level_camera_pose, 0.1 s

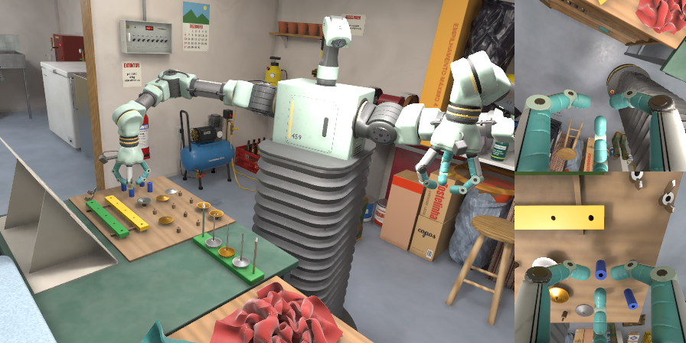R -395 542 1170, 0 100 0, -23 0 97, 32, tips 0 -24 133, 21 12 132, -21 12 132. L 422 291 727, 0 100 0, -99 0 -11, 31, tips 0 23 132, 20 -12 133, -20 -12 133. Base. Camera 1410, 3 36 93, 100 -8 0
R401635543500600500477500597032t500500500i500500500m500500500 L606573432500600500401500489031t500500500i500500500m500500500 B500500500

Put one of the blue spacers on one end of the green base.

R401639543500600500477500597030t500502500i499499500m501499500
